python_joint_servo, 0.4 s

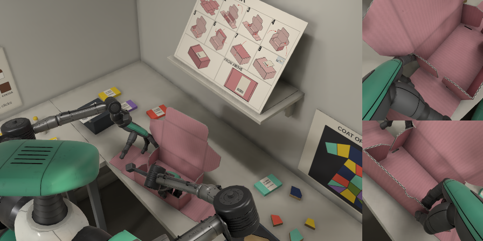R joints 111 28 -118 116 54 -62 94, 458 -14 844, -8 0 -100, 99 13 -8, 0, tips 18 40 122, 18 52 122, 7 51 124, -13 48 120, -28 52 109. L joints 73 49 -68 82 94 -68 5, 541 179 857, -42 -21 -88, -82 50 27, 96, tips 47 32 110, 25 -132 109, 4 -153 102, -13 -74 122, -40 -123 85. Torso joints 224. Base. Camera -201 -534 1972, 60 42 -68, 57 -82 0
right.servo_j([1.932, 0.490, -2.068, 2.022, 0.942, -1.086, 1.643])
right.gripper.move(0.000)
right.move_thumb(0.018, 0.040, 0.122)
right.move_index(0.018, 0.052, 0.122)
right.move_middle(0.007, 0.051, 0.124)
right.move_ring(-0.013, 0.048, 0.120)
right.move_little(-0.028, 0.052, 0.109)
left.servo_j([1.272, 0.859, -1.185, 1.439, 1.649, -1.191, 0.090])
left.gripper.move(0.096)
left.move_thumb(0.047, 0.032, 0.110)
left.move_index(0.025, -0.132, 0.109)
left.move_middle(0.004, -0.153, 0.102)
left.move_ring(-0.013, -0.074, 0.122)
left.move_little(-0.040, -0.123, 0.085)
torso.move(0.224)
base.move(0.000, 0.000, 0.000)

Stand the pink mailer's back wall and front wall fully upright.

right.servo_j([1.910, 0.481, -2.082, 2.005, 0.933, -1.077, 1.648])
right.move_thumb(0.021, 0.075, 0.101)
right.move_index(0.019, 0.038, 0.115)
right.move_middle(0.005, 0.039, 0.119)
right.move_ring(-0.012, 0.046, 0.119)
left.servo_j([1.281, 0.884, -1.196, 1.532, 1.599, -1.195, 0.392])
left.move_thumb(0.047, 0.032, 0.109)
left.move_index(0.028, -0.117, 0.119)
